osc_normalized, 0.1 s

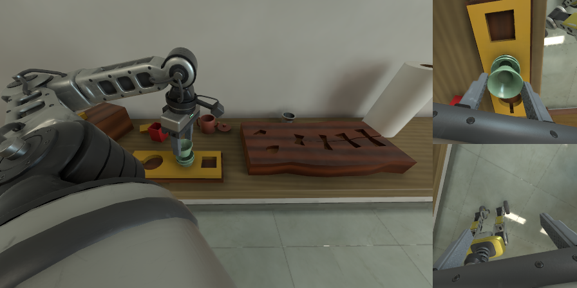R 328 -236 378, 0 0 -100, 0 -100 0, 110. L 233 384 107, -7 12 -99, -86 -50 0, 55. Base. Head 50 41. Camera 94 65 402, 48 58 -66, 77 -64 0

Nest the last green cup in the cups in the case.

[0.000, 0.000, 0.000, 0.000, 0.000, 0.000, -1.00, -0.001, -0.001, -0.034, 0.000, 0.000, 0.000, 0.22, 0.000, 0.000, 0.000, 0.000, 0.000]
